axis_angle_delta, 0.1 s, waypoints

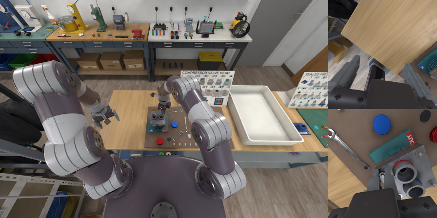R 500 3 130, 0 0 -100, -93 36 0, 12. L 364 332 216, 1 0 -100, 49 -87 0, 94. Base. Head 0 55. Camera 15 2 858, 57 0 -82, 0 -100 0

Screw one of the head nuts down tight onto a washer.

right position: 0.0 0.0 -0.1; rotation: 0.00 0.00 -1.00 15.0; gripper: 0.8
left position: 0.0 0.0 0.0; rotation: 0.14 -0.18 0.97 0.4
base: 0.0 0.0 0.0
head: -0.1 0.0
